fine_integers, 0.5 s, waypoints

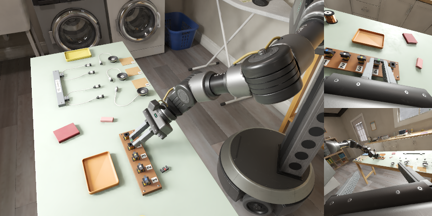R 439 -97 315, 15 98 -14, 99 -15 -3, 110. L 537 638 46, 58 58 -58, 71 -71 0, 24. Camera 258 1101 654, 28 -70 -66, -93 -37 0
43880,-9658,31453,-14403,-12059,-12218,11000,53700,63835,4566,-23210,-9577,-12026,2419

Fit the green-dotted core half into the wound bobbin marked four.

43882,-9666,31455,-14402,-12059,-12222,11000,53956,64054,3926,-23210,-9574,-12026,20
